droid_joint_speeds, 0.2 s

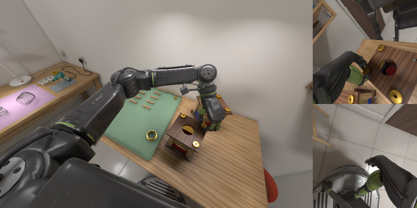R joints -35 14 -5 41 -93 8 -133, -63 -312 445, 37 52 -77, -38 -67 -64, 96, tips 15 -12 123, 21 106 124, 4 106 125, -13 107 122, -28 104 102. L joints 85 6 -83 77 117 -80 -66, 392 -99 1016, 0 0 -100, 70 71 0, 17, tips 16 -31 124, 23 -63 125, 6 -63 125, -10 -43 56, -22 -42 51. Torso joints 456. Base. Head 19 48. Camera 95 24 1424, 63 22 -74, 32 -95 0

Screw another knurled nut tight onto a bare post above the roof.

[0.00, 0.00, -0.01, 0.01, -0.01, -0.01, 0.02, 0.00, 0.000, 0.000, 0.000, 0.000, 0.000, 0.000, 0.000, 0.000, 0.000, 0.000, 0.000, 0.000, 0.000, 0.000, 0.000, -0.01, -0.21, 0.05, -0.35, 0.08, -0.43, -0.60, 0.96, 0.000, 0.075, 0.020, 0.008, -0.039, 0.012, 0.002, -0.053, 0.015, 0.000, 0.000, 0.000, 0.000, 0.000, 0.000, 0.000, 0.000, 0.000, 0.00, 0.00, 0.00]
